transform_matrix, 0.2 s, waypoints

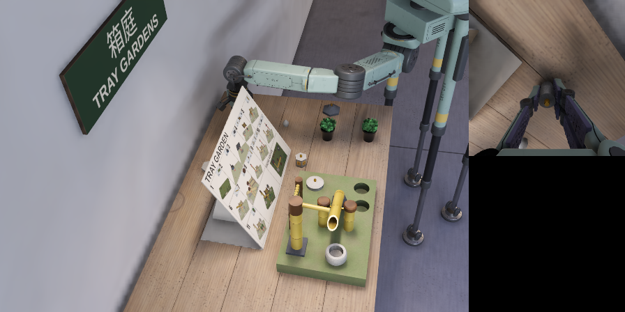R 823 -107 882, 0 0 -100, 3 -100 0, 22. Base. Camera 1392 1175 2091, -27 -67 -69, -88 46 -10
matrix: 0.999 0.032 0.001 0.823 0.032 -0.999 0.003 -0.107 0.001 -0.002 -1.000 0.882; gripper: 0.022
base: 0.000 0.000 0.000

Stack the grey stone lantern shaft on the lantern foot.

matrix: 0.999 0.032 0.003 0.823 0.032 -1.000 0.001 -0.107 0.003 -0.001 -1.000 0.891; gripper: 0.000
